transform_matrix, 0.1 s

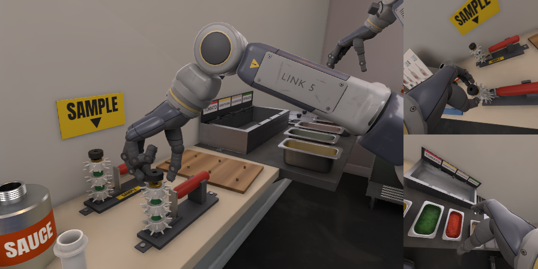R 484 -94 1098, 0 0 -100, 100 0 0, 96, tips 15 -12 123, 21 106 124, 4 106 125, -13 107 122, -28 104 102. L 435 677 931, 0 0 -100, -78 -62 0, 38, tips 15 -20 124, 23 -73 125, 6 -74 126, -10 -40 66, -21 -38 59. Base. Camera 60 867 1133, 75 -58 -30, -61 -79 2
right matrix: 0.000 1.000 -0.002 0.484 1.000 0.000 -0.002 -0.094 -0.002 -0.002 -1.000 1.098; gripper: 0.096; thumb: 0.015 -0.012 0.123; index: 0.021 0.106 0.124; middle: 0.004 0.106 0.125; ring: -0.013 0.107 0.122; little: -0.028 0.104 0.102
left matrix: 0.624 -0.781 -0.004 0.435 -0.781 -0.624 0.004 0.677 -0.006 0.001 -1.000 0.931; gripper: 0.038; thumb: 0.015 -0.020 0.124; index: 0.023 -0.073 0.125; middle: 0.006 -0.074 0.126; ring: -0.010 -0.040 0.066; little: -0.021 -0.038 0.059
base: 0.000 0.000 0.000

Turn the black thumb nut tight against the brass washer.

right matrix: 0.000 1.000 -0.001 0.485 1.000 0.000 -0.002 -0.094 -0.002 -0.001 -1.000 1.098
left matrix: 0.896 -0.444 -0.007 0.437 -0.444 -0.896 0.001 0.676 -0.006 0.002 -1.000 0.931; ring: -0.010 -0.041 0.066
